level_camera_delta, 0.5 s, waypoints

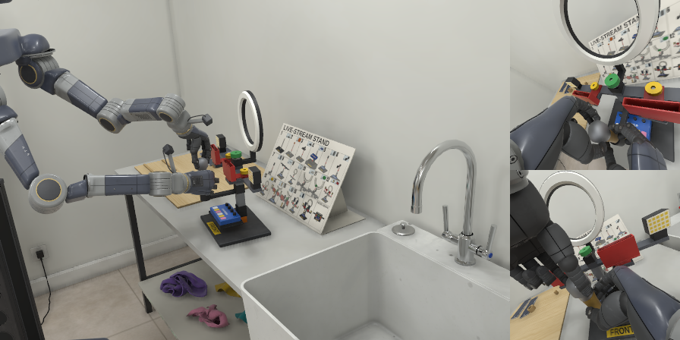R -216 625 1589, -7 42 90, 100 0 8, 17, tips 14 29 124, 19 62 126, 4 62 125, -13 57 121, -27 58 109. L -217 568 1592, -1 100 0, -38 -1 -92, 38, tips 14 -19 125, 23 -72 126, 6 -73 125, -9 -40 66, -21 -39 59. Base. Camera 828, -3 36 93, 100 8 0

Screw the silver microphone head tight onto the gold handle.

R500501500500500500485t503533486i501477491m501491496r500498499l500501500 L500501501500556500481t501488498i499508498m500506498r499500495l501499496 B500500500
